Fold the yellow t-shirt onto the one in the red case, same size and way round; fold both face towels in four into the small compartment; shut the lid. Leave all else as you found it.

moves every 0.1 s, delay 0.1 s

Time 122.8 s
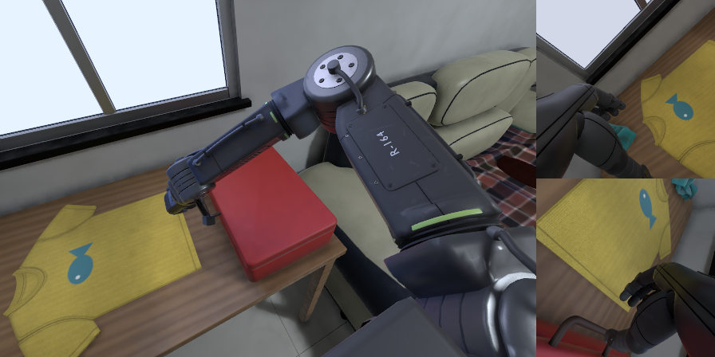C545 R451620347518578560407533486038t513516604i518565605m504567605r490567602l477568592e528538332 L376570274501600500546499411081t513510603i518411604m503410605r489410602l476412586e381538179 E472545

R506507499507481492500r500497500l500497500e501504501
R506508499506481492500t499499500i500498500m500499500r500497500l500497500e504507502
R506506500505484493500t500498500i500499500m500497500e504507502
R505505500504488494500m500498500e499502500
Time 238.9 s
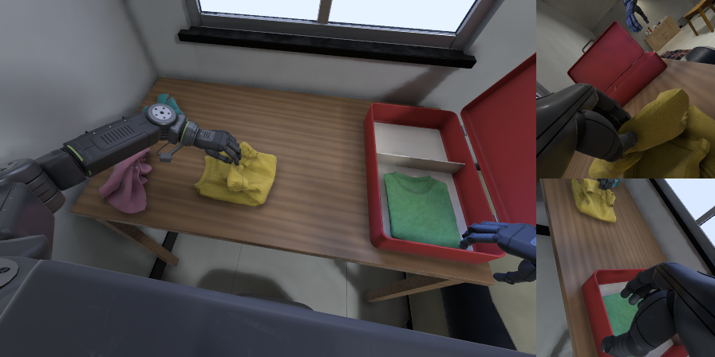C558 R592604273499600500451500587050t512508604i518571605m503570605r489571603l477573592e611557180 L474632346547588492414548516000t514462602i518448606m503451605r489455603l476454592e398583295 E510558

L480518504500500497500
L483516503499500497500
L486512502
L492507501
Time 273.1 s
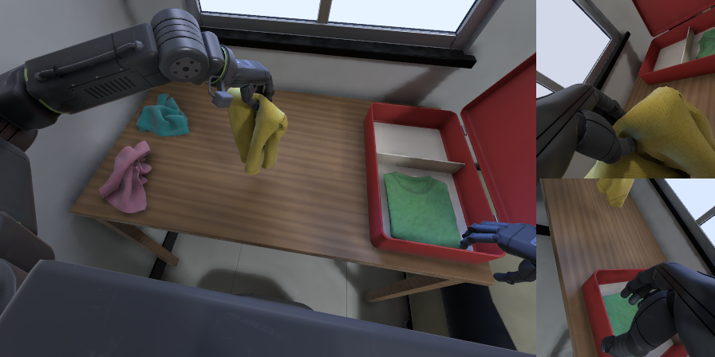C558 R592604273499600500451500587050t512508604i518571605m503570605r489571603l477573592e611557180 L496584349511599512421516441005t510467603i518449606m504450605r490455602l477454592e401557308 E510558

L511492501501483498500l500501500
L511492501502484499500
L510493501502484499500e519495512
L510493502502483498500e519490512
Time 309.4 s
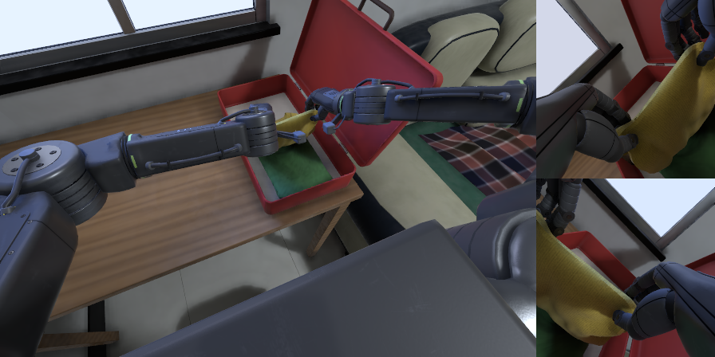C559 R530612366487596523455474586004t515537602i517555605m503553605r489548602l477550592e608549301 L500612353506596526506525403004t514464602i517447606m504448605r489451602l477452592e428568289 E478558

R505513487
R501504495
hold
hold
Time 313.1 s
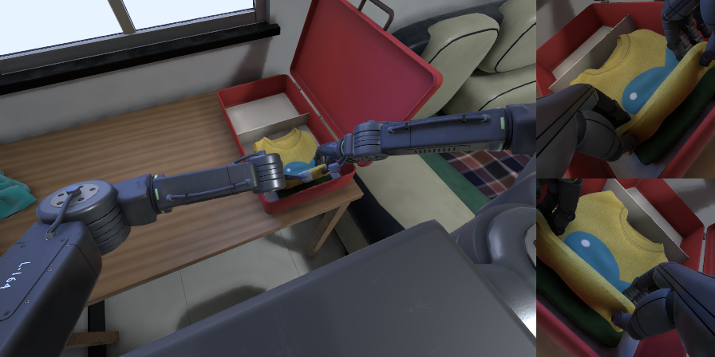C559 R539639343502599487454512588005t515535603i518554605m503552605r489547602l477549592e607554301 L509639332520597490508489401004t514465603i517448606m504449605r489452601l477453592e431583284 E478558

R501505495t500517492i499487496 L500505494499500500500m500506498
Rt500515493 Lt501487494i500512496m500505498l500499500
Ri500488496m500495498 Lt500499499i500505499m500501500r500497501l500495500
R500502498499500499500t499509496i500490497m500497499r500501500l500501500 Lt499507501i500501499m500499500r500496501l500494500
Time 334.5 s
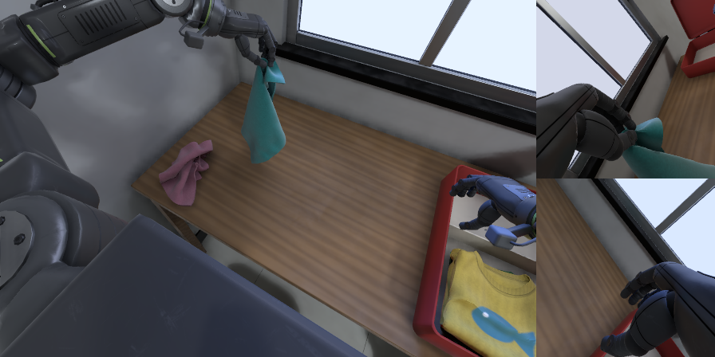C556 R587595297502599514515486598050t513508605i518570606m503571606r489571602l477573592e622545205 L498569370532594508409533476000t514461601i518448606m504450604r489454601l476453592e403545319 E530556

hold
hold
hold
hold
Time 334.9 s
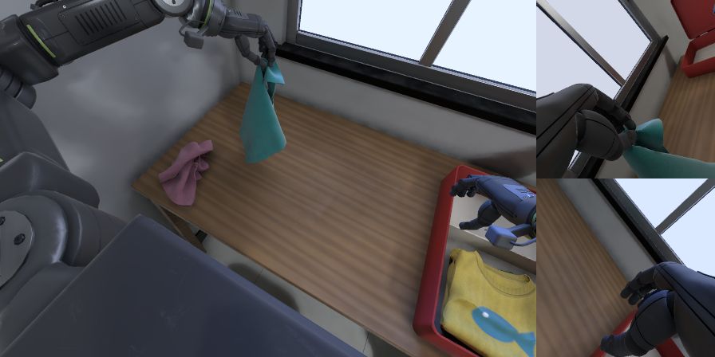C556 R587595297502599514515486598050t513508605i518570606m503571606r489571602l477573592e622545205 L498569370532594508409533476000t514461601i518448606m504450604r489454601l476453592e403545319 E530556

hold
hold
hold
hold
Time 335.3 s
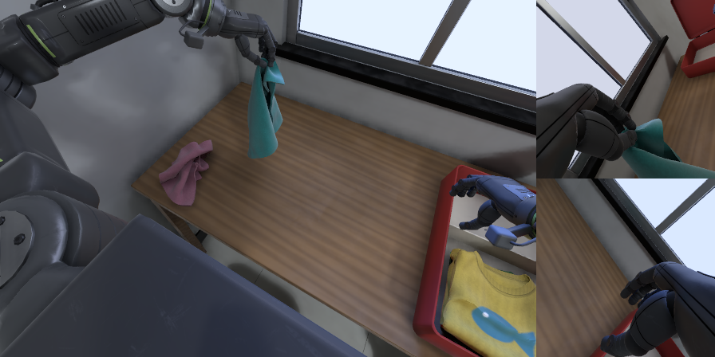C556 R587595297502599514515486598050t513508605i518570606m503571606r489571602l477573592e622545205 L498569370532594508409533476000t514461601i518448606m504450604r489454601l476453592e403545319 E530556

hold
hold
hold
hold
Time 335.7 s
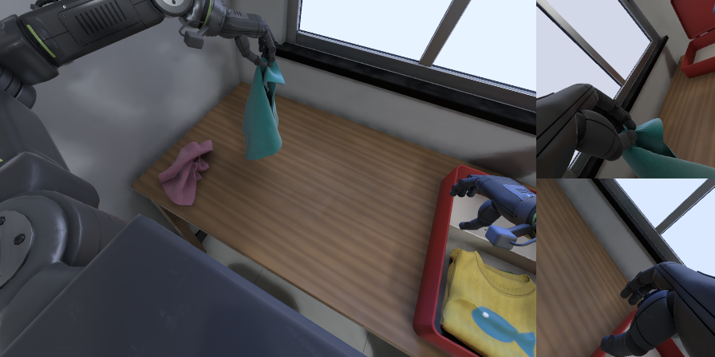C556 R587595297502599514515486598050t513508605i518570606m503571606r489571602l477573592e622545205 L498569370532594508409533476000t514461601i518448606m504450604r489454601l476453592e403545319 E530556

hold
hold
hold
hold
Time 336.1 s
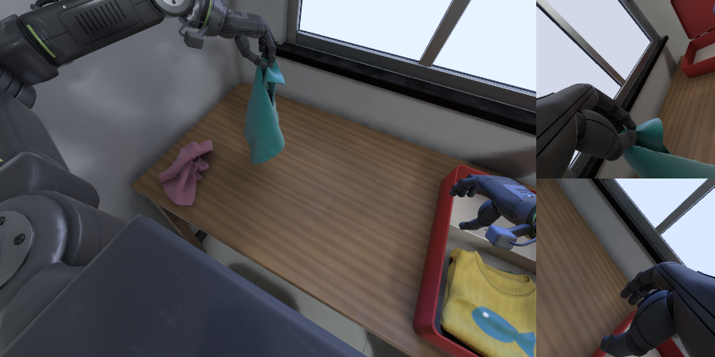C556 R587595297502599514515486598050t513508605i518570606m503571606r489571602l477573592e622545205 L498569370532594508409533476000t514461601i518448606m504450604r489454601l476453592e403545319 E530556

hold
hold
hold
hold
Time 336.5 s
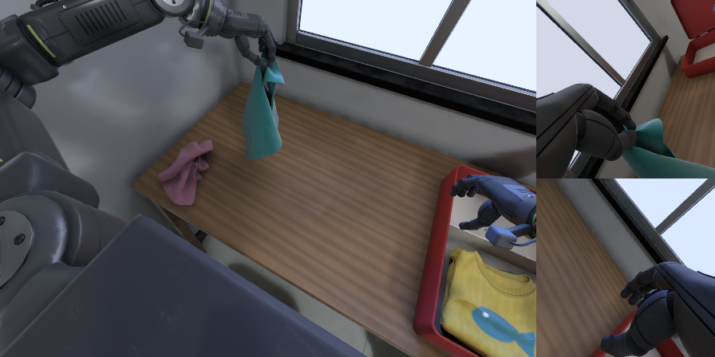C556 R587595297502599514515486598050t513508605i518570606m503571606r489571602l477573592e622545205 L498569370532594508409533476000t514461601i518448606m504450604r489454601l476453592e403545319 E530556

hold
hold
hold
hold
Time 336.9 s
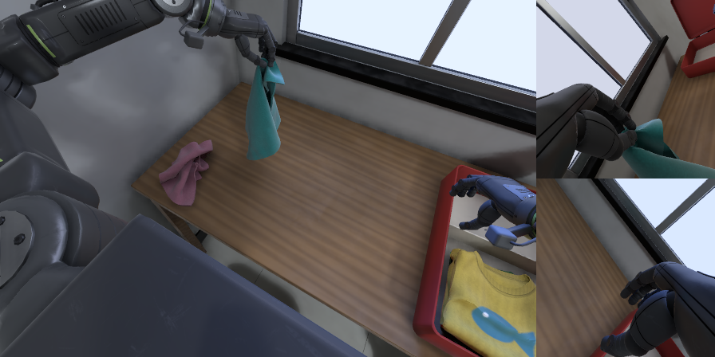C556 R587595297502599514515486598050t513508605i518570606m503571606r489571602l477573592e622545205 L498569370532594508409533476000t514461601i518448606m504450604r489454601l476453592e403545319 E530556

hold
hold
hold
hold
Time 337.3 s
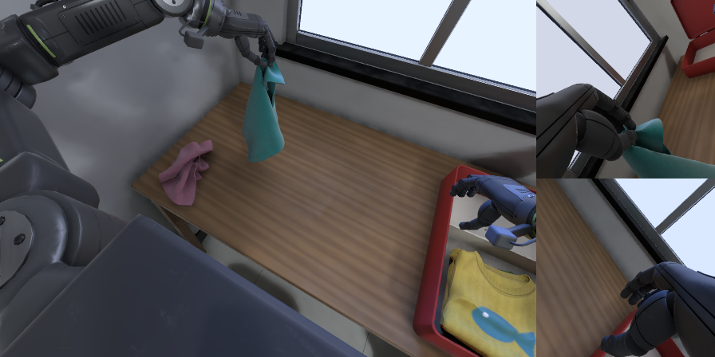C556 R587595297502599514515486598050t513508605i518570606m503571606r489571602l477573592e622545205 L498569370532594508409533476000t514461601i518448606m504450604r489454601l476453592e403545319 E530556

hold
hold
hold
hold
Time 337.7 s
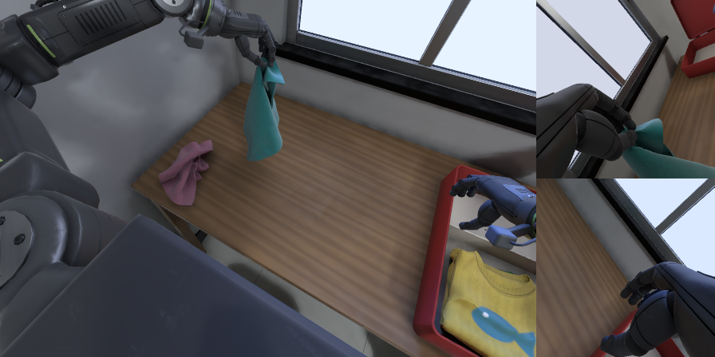C556 R587595297502599514515486598050t513508605i518570606m503571606r489571602l477573592e622545205 L498569370532594508409533476000t514461601i518448606m504450604r489454601l476453592e403545319 E530556

hold
hold
hold
hold
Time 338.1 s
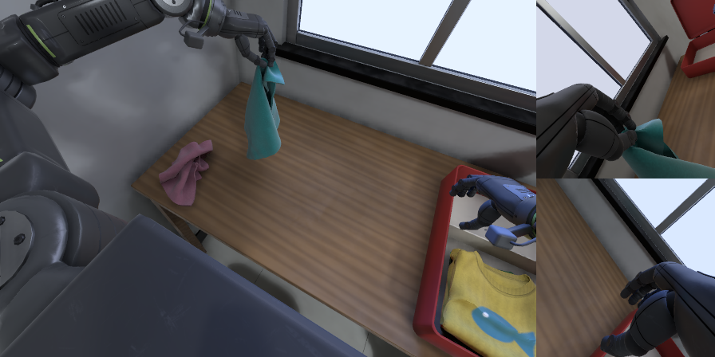C556 R587595297502599514515486598050t513508605i518570606m503571606r489571602l477573592e622545205 L498569370532594508409533476000t514461601i518448606m504450604r489454601l476453592e403545319 E530556

hold
hold
hold
hold
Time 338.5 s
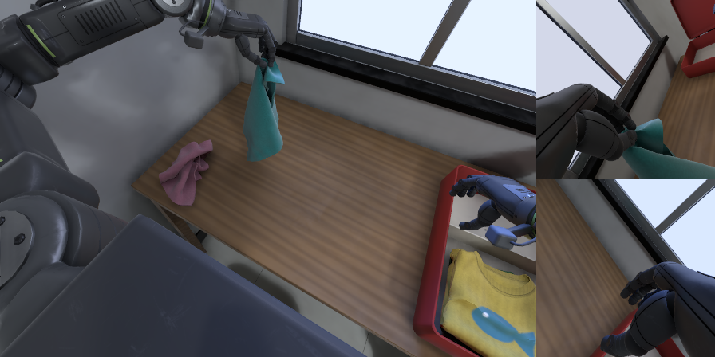C556 R587595297502599514515486598050t513508605i518570606m503571606r489571602l477573592e622545205 L498569370532594508409533476000t514461601i518448606m504450604r489454601l476453592e403545319 E530556

hold
hold
hold
hold
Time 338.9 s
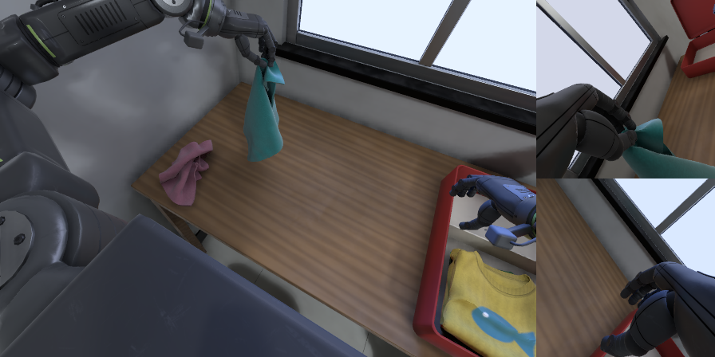C556 R587595297502599514515486598050t513508605i518570606m503571606r489571602l477573592e622545205 L498569370532594508409533476000t514461601i518448606m504450604r489454601l476453592e403545319 E530556

hold
hold
hold
hold
hold
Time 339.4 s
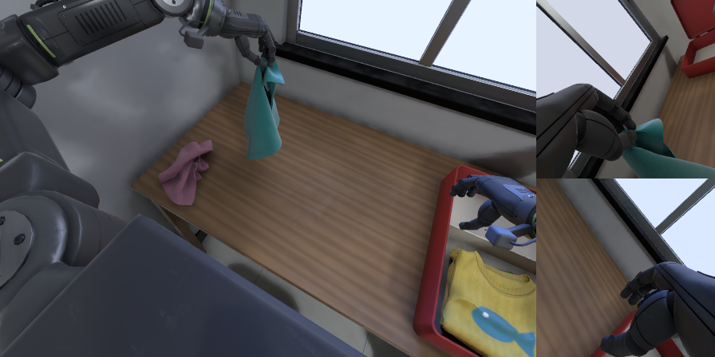C556 R587595297502599514515486598050t513508605i518570606m503571606r489571602l477573592e622545205 L498569370532594508409533476000t514461601i518448606m504450604r489454601l476453592e403545319 E530556

hold
hold
hold
hold
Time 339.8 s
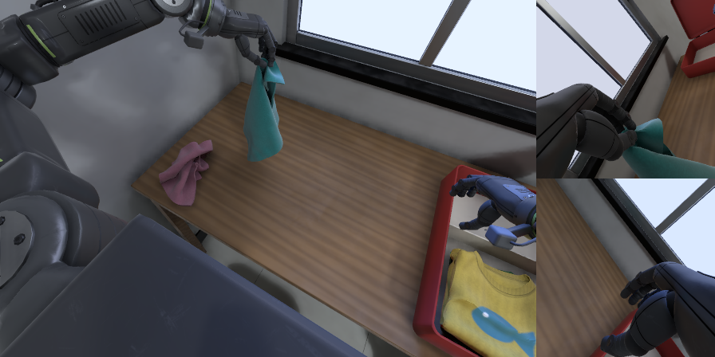C556 R587595297502599514515486598050t513508605i518570606m503571606r489571602l477573592e622545205 L498569370532594508409533476000t514461601i518448606m504450604r489454601l476453592e403545319 E530556

hold
hold
hold
hold
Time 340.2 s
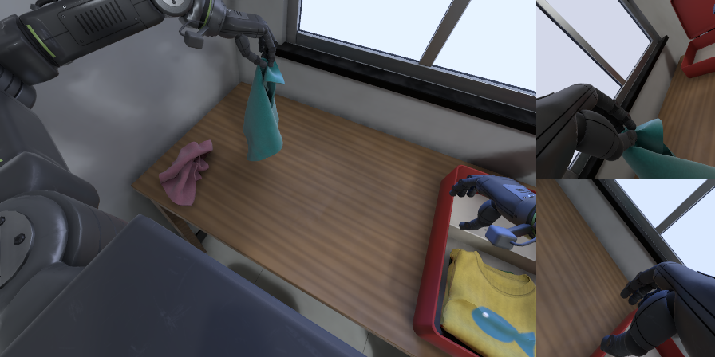C556 R587595297502599514515486598050t513508605i518570606m503571606r489571602l477573592e622545205 L498569370532594508409533476000t514461601i518448606m504450604r489454601l476453592e403545319 E530556

hold
hold
hold
L511499496500500499500
L524498493
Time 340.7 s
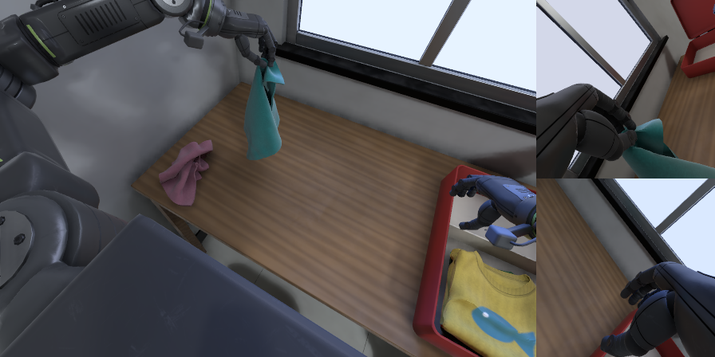C556 R587595297502599514515486598050t513508605i518570606m503571606r489571602l477573592e622545205 L498569370532594508409533476000t514461601i518448606m504450604r489454601l476453592e403545319 E530556

L542498489501500498500
L554498486501500497500
L562498483502500497500e535491525
L565497482501501497500e541487526
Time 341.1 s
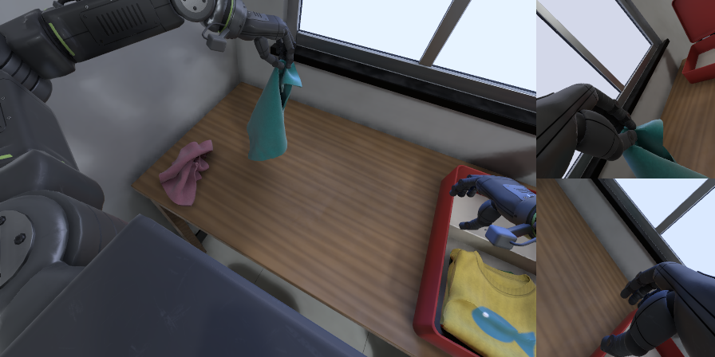C556 R587595297502599513515486598050t513508605i518570606m503571606r489571602l477573592e623545205 L510569367534594508409535476000t514461601i518448606m504450604r489454601l476453592e409544324 E530556

L565497482501501497500
L565497482501500496500
L565497483502500496500
L565497483502500496500
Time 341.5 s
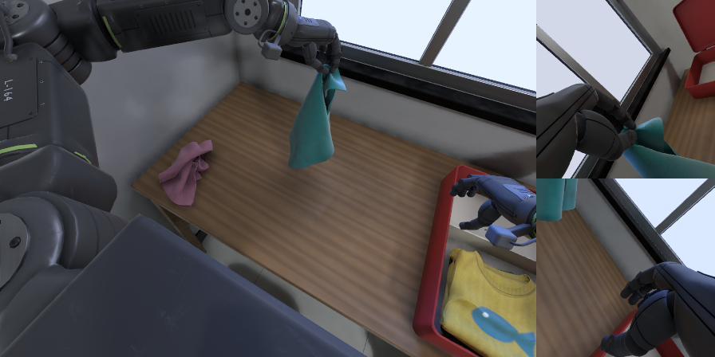C556 R587595297502599514515486598050t513508605i518570606m503571606r489571602l477573592e622545205 L532568361537593508410538477000t514460601i518448606m504450604r489454601l476453592e423540332 E530556

L565497483502500496500
L565497482501500496500e557493512
L565497482501500496500
L565497483501500496500
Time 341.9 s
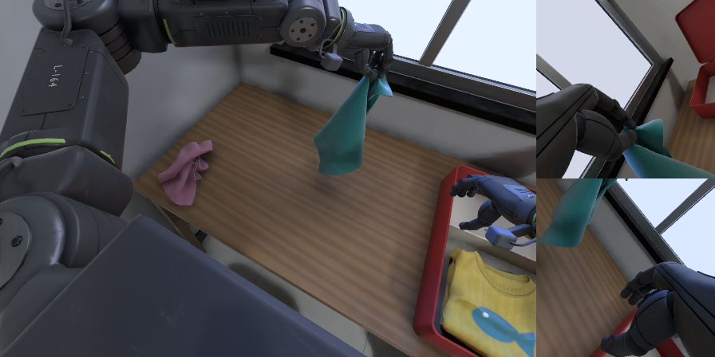C556 R587595297502599513515486598050t513508605i518570606m503571606r489571602l477573592e622545205 L554567356540591510412542478000t514460601i518448606m504450604r489454601l476453592e441538338 E530556

L565497483502500496500
L561499484
L540507485502500497500
L513519487501499497500
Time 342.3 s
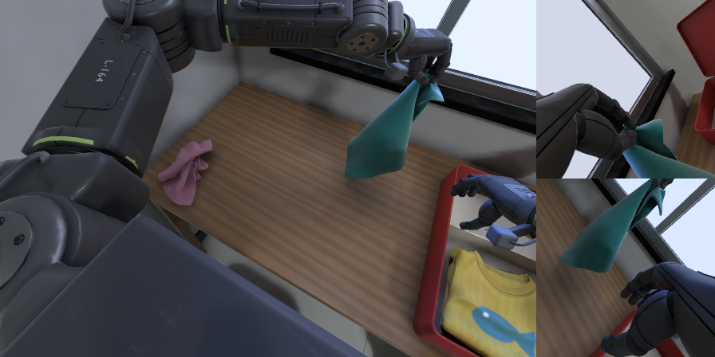C556 R587595297502599514515486598050t513508605i518570606m503571606r489571602l477573592e622544205 L577567350544589510413545479000t514460601i518448606m504450604r489454601l476453592e462538339 E530556

L481529490e482521504
L458535493
L446537494
L443538495
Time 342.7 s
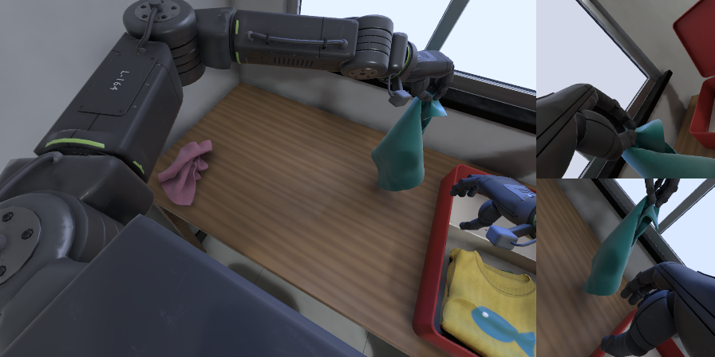C556 R586595297502599514515486598050t513508605i518570606m503571606r489571602l477573592e622545205 L576575346546588512415547478000t514460601i518448606m504450604r489454601l476453592e460544340 E530556

L444539494
L444540495500501501500t501487494
L446542495499501502500
L447543495499501503500
